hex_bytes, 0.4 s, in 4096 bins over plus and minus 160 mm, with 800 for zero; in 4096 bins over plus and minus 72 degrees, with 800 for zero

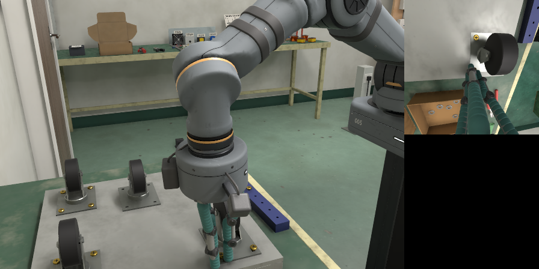R 19 389 469, 5 100 8, 46 -10 88, 14. Base. Camera 1215, -1 36 93, 100 2 0

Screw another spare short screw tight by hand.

8598288057FA781D29FF2800800800
